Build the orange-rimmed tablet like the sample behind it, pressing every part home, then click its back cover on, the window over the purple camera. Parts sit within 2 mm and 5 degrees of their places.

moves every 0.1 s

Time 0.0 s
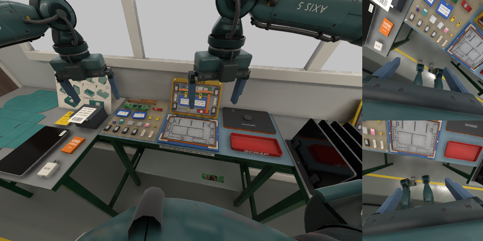C544 R521551324499600500598501518110e594507306 L433559340500600500598500518110e392513279 E490543

hold
B504500495
B515500483
B529499466
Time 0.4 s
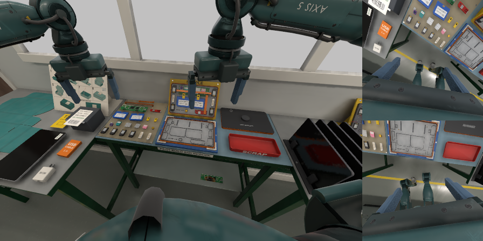C543 R521550324499600500598501518110e594508307 L433559340500600500598500518110e392513280 E490543

B543498450
B552498438
B558497431
B558497430
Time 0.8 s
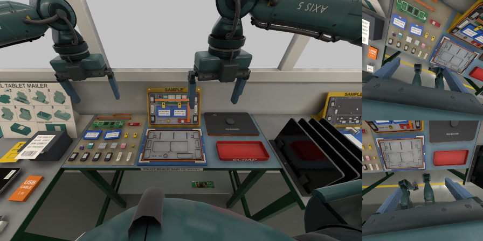C544 R521551324499600500598501518110e594507306 L433559340500600500598500518110e392513279 E490543

B555497435
B547498444
B536498457
B522499474
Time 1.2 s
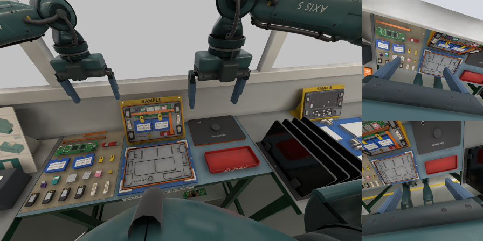C544 R521551324499600500598501518110e594507306 L433559340500600499598500518110e392513279 E490543

hold
hold
hold
hold
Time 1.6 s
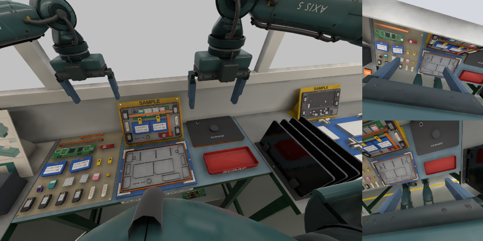C544 R521550324499600500598501518110e594507307 L433559340500600500598500518110e392513279 E490543

hold
hold
hold
E504500
E524500
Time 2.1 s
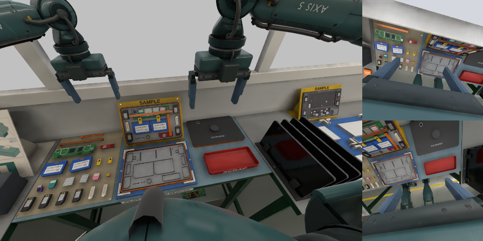C544 R522551324499600500599501517110e595507305 L434559341500600500598500517110e392513280 E490543

E552500
E577500
E583500
E565500
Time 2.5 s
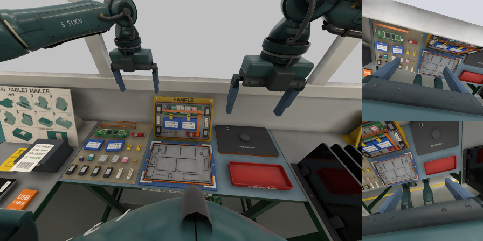C544 R548551314499600500599501488110e613507275 L469559355500600500599500488110e411513309 E507543

hold
hold
hold
hold
hold
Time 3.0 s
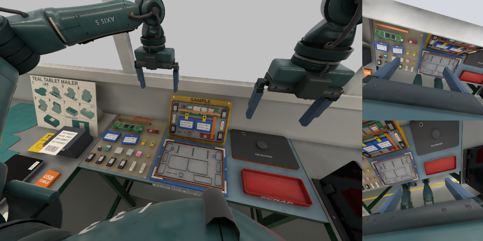C544 R556551309499600500598501479110e616507265 L480559357500600500598500479110e419513317 E512543

hold
R501500500 L499501500500499500460
R507500498 L491508500500496500460
R516500496 L481516500500491500460
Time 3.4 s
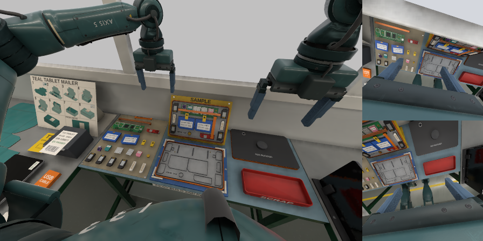C544 R558551308499600500598501479110e617508264 L478561357500600500599500483091e417513316 E512543

R527500494 L469525499500484500468
R535500493 L461532499500477500500
R539500492 L455537499500471500500
R539500491 L453539499500467500500
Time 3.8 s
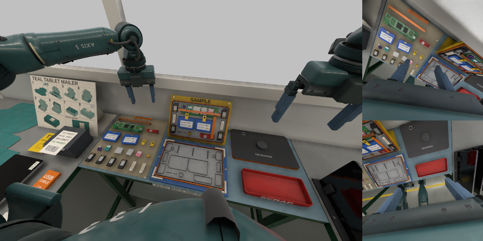C544 R572551305499600501598502479110e624512255 L461575357500600500598500519064e405520312 E512543

R532500493 L453539500500465500500
R522500495e507503485 L453539500500463500500e472514479
R511500498 L452540499500462500500
L452539499500463500500
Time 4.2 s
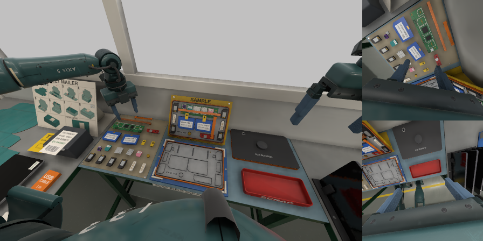C544 R580550304499600501598502479110e628515247 L441592356500600500574500567064e392527303 E512543

L453539499500464500500
L454539500500466500500
L457537499500470500500
L462534499501476500500
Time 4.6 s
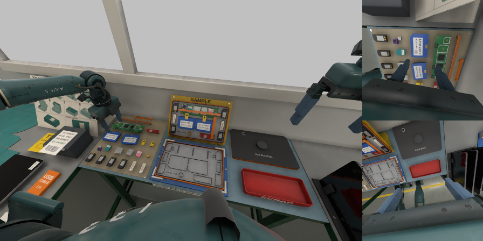C544 R580550304499600501598501479110e628515247 L422608356500600500536500593064e385533296 E512543

L471528499501483500500
L480522500500488500500
L489515500500493500500
L496510500500497500500
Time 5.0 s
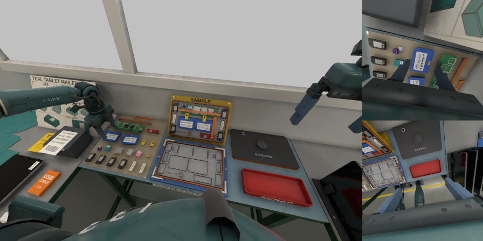C544 R580551304499600501598501479110e628515247 L415616356500600500521500598064e383536293 E512543

L499505500
hold
hold
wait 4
L501505498
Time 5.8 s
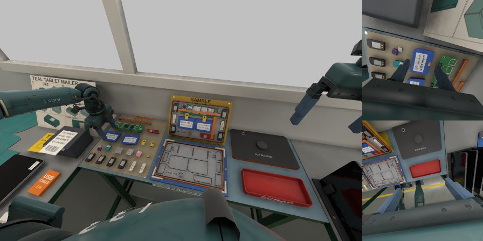C544 R580550304499600501598501479110e628515247 L415617356500600500521500598064e383536293 E512543

L501509497500500501500
L500510497
L500508499
L500507500
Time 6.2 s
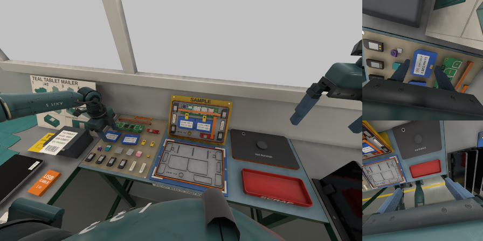C544 R580550304499600501598501479110e628515247 L415621355499600500521500598064e383537294 E512543

L500506500
L500505500e502497504
Le502496503
hold
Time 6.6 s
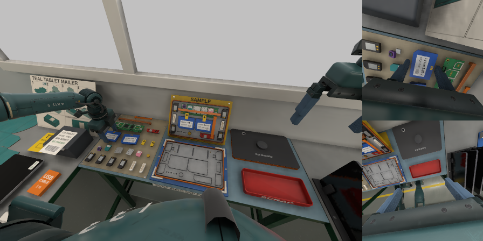C544 R580550304499600501598501479110e628514247 L415622355499600500521500598064e384537295 E512543

L500500500
L500501500500500500489
hold
L500500500
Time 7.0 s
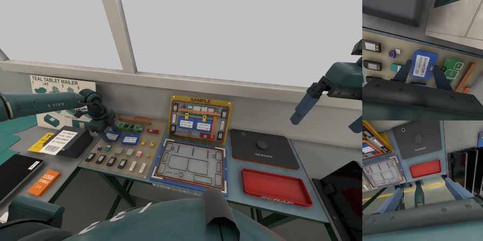C544 R580550304499600501598501479110e628514247 L415622355499600500521500598056e384537295 E512543

hold
hold
L500500500500500500496
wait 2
L500495500
L502490499
L511484495
L524482490
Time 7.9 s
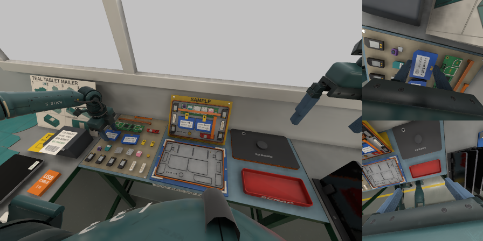C544 R580550304499600501598501479110e628514247 L417619354499600500521500598055e383536294 E512543

L540485483
L552491478
L558496475
L559499475
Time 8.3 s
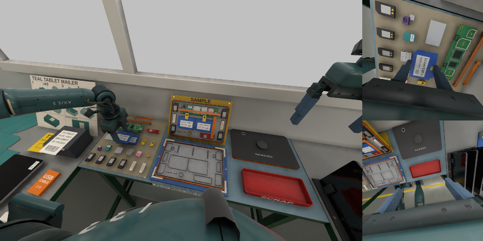C544 R580550304499600501598501479110e628514247 L436614346499600500521500598055e386535297 E512543

L559500474
L559501474e527498526
L559500474e532497528
L559500475
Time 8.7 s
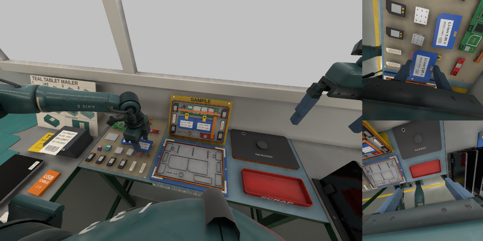C544 R580550304499600501598501479110e628515247 L458615336499600500521500598055e397534308 E512543

L559500475
L558501475
L553501477
L546503480e541504517
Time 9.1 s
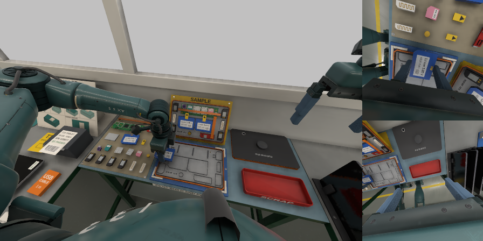C544 R580550304499600501598501479110e627514247 L485615325499600500521500598055e415536319 E512543

L535504485e534502512
L525506490
L513506495
L505506498
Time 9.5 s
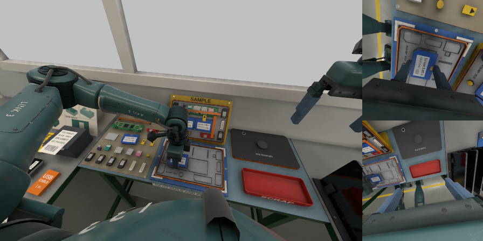C544 R580550304499600501598501479110e627514247 L496616320499600500521500598055e427537323 E512543

hold
hold
L500500500
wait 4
L499503500
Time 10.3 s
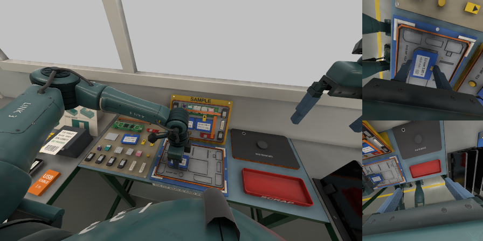C544 R580550304499600501598501479110e627514247 L497618320499600500521500598055e427538323 E512543

L499507500
L499507501
L500505500
L500505500
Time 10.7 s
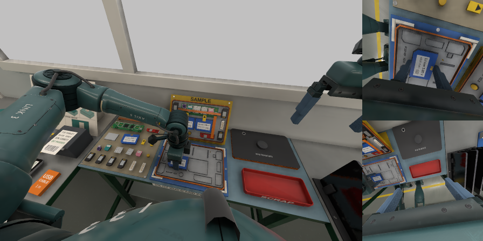C544 R580550304499600501598501479110e628514247 L496620320499600500521500598055e427539323 E512543

L500505500
L500504500
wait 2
L500501500
L500500500500500500510
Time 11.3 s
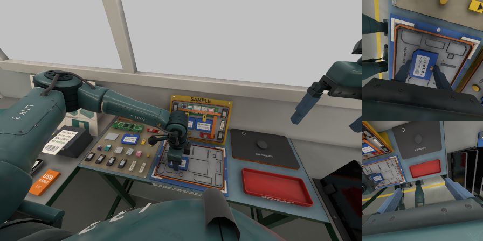C544 R580550304499600501598501479110e628514247 L496621320499600500521500598055e427540323 E512543

L500500500500500501503
L500499500
L500494500500500500500
L498489501
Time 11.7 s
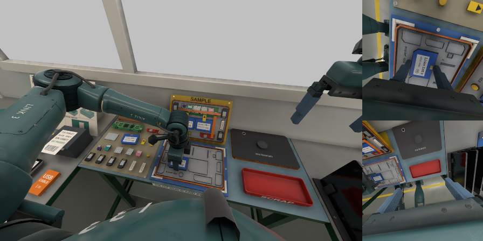C544 R580550304499600501598501479110e627514247 L496619320499600500521500598058e427539323 E512543

L488485506
L477484512500499500506
L465488519500498500500
L458493523500497500500
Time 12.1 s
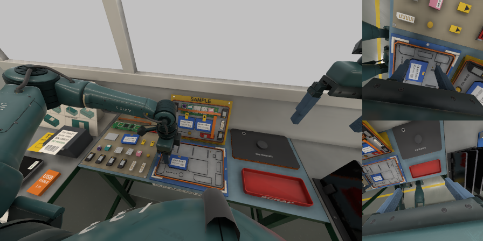C544 R580550304499600501598501479110e627514247 L485614326499600500519500598064e418536320 E512543

L454497524500497500500
L453499524500497500500e465494481
L452500525500497500500
L453500525500497500500
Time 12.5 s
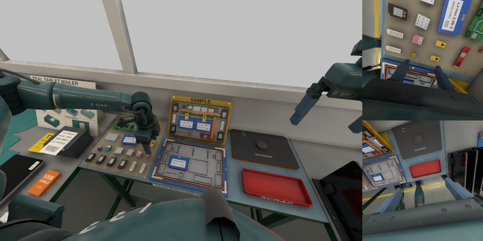C544 R580551304499600501598501479110e628515247 L468614335499600500515500599064e402534312 E512543

L453501524
L454500524500498500500
L457502523500497500500
L461504521
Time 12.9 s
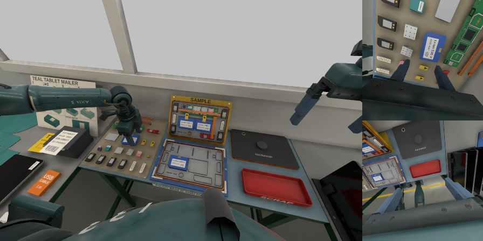C544 R580551304499600501598501479110e628515247 L447615346500600500511501599064e392535304 E512543

L470506516500499501500
L479507511500499501500
L489508506
L495508503
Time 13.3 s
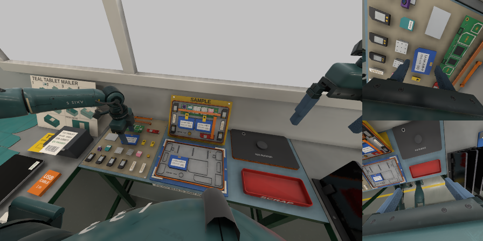C544 R580551304499600501598501479110e628515247 L439618350499600499510501599064e390536301 E512543

L499505501
hold
hold
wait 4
L500504500
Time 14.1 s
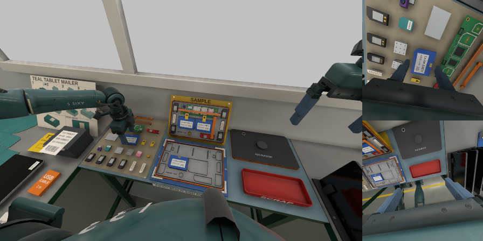C544 R580551304499600501598501479110e628515247 L439618350499600499510501599064e390537302 E512543

L500508500500499500500
L500510500
L501508500e502500502
L500505500e501499501
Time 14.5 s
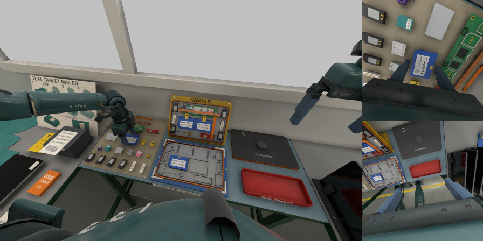C544 R580551304499600501598501479110e628515247 L439622350499600499509501600064e391538302 E512543

L500502500e500499500
L500501500e500500500
L500500500500500500487e500500500
Le500500500
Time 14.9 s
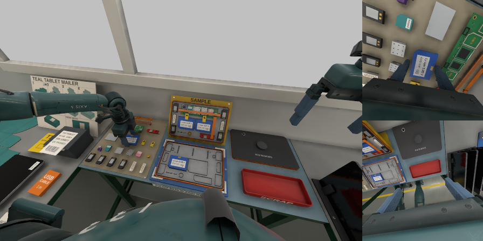C544 R580551304499600501598501479110e628515247 L439623350499600499509501600061e391538303 E512543

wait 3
L500500500500500500495
hold
hold
L500495500
L502490499
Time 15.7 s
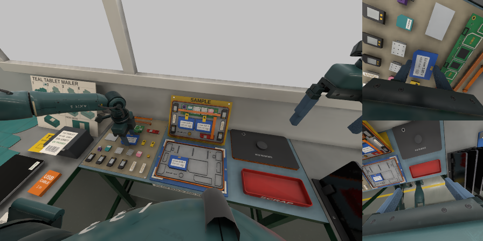C544 R580551304499600501598501479110e628515247 L439622350499600499509501600055e391538302 E512543

L511485495
L522483490500501500500
L537485484500502500500
Re500500499 L549490479500502500500e519495517
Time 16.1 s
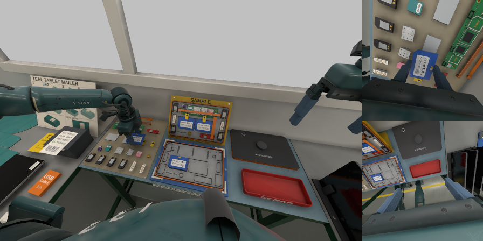C544 R580551304499600501598501479110e628515247 L448616346499600500511500599055e392536304 E512543

L555495476500502500500e526497522
L556498475500503500500e530500523
L556500475499503500500e535501524
L555501475499503500500e539501523
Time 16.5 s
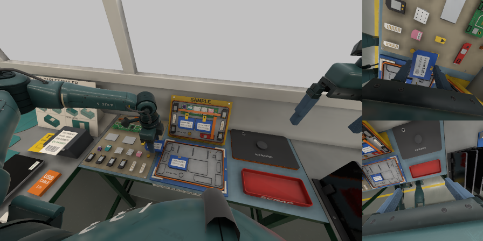C544 R580551304499600501598501479110e628514247 L474615335498600499515501599055e405535314 E512543

L555500475500502499500e541500521
L555500475500502499500
L556499475500503500500
L555501476500503500500
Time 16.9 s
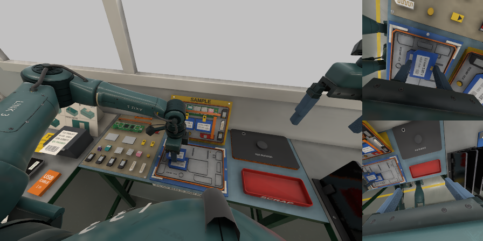C544 R580550304499600501598501479110e628514247 L497614324498600500519501598055e425536322 E512543

L550502478
L543503480500501499500
L533505485500501499500
L523506490
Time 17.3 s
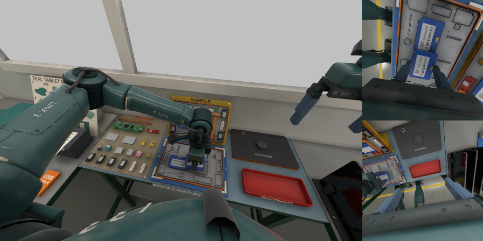C544 R580550304499600501598501479110e627514247 L514616317499600500520500598055e442539325 E512543

L512507495500501500500
L505506499
L501504500
hold
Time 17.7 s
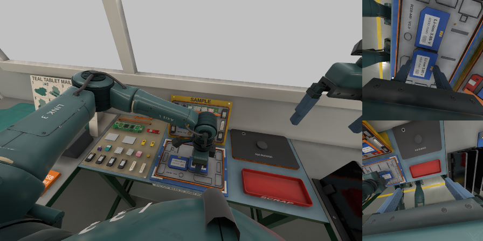C544 R580550304499600501598501479110e628514247 L516618316499600500521500598055e446541325 E512543

hold
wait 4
L499503500
L499506500
L499506500
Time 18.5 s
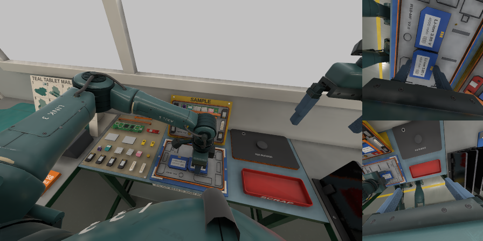C544 R580550304499600501598501479110e628514247 L516620316499600500521500598055e446541325 E512543

L500505500
L500505500
L500505500
L500504500
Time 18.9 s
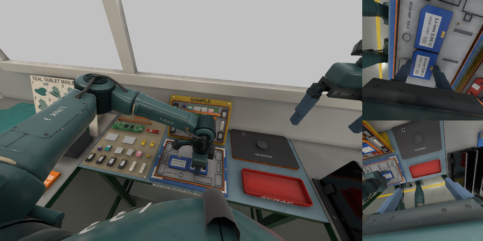C544 R580550304499600501598501479110e628514247 L516621316499600500521500598055e446542325 E512543

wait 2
L500501500
L500500500500500500510
L500499500500500500503
hold
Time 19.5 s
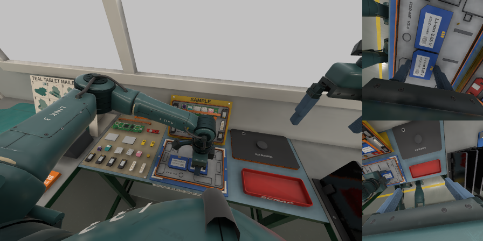C544 R580550304499600501598501479110e628514247 L516621316499600500521501598058e446542324 E512543

L500494500
L497489501
L487485503
L475485506500500500464
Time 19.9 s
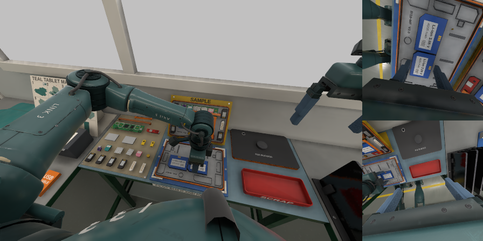C544 R580550304499600501598501479110e627514247 L512617317499600500521500598054e444540325 E512543

L463489509e462486498
L454493511
L450497512
L449499512
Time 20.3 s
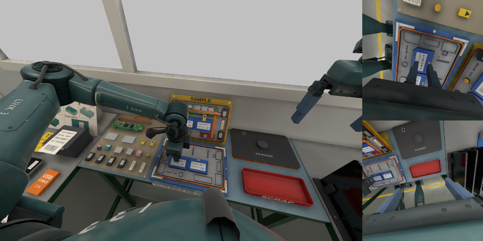C544 R580549304499600501598501479110e627514247 L496613321499600500521500598023e425535322 E512543

L449501512
L450501513
L453503512e461496480
L458504510
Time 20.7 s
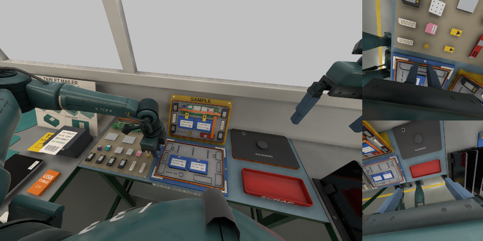C544 R580550304499600501598501479110e628515247 L473615326499600500521500598022e406535314 E512543

L468506507
L477508505
L488508504
L494508502
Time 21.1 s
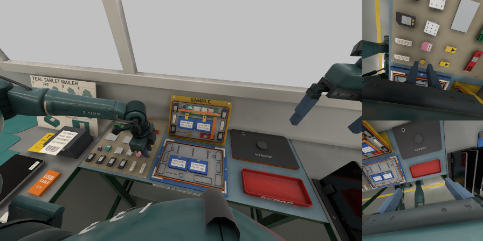C544 R580551304499600501598501479110e628514247 L465618328499600500521501598022e398536309 E512543

hold
L500502500
hold
L500500500
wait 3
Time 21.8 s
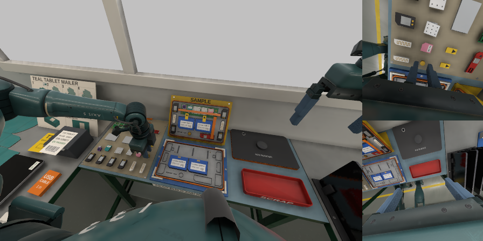C544 R580551304499600501598501479110e628514247 L464619328499600500521501598022e398536309 E512543

L500504500
L500508500
L500509500
L500508500
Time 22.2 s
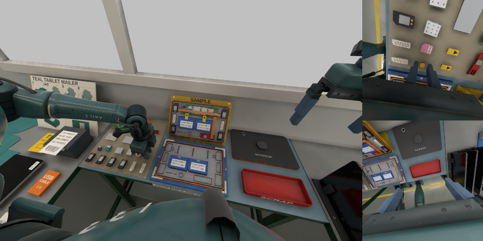C544 R580551304499600501598501479110e628514247 L464621328499600500521501598022e399537309 E512543

L500505500
L500503500
hold
hold
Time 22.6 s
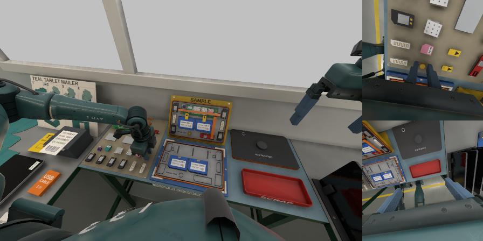C544 R580551304499600501598501479110e628514247 L464623328499600500521501598022e399538310 E512543

L500500500500500499488
hold
L500499500500500500500
hold
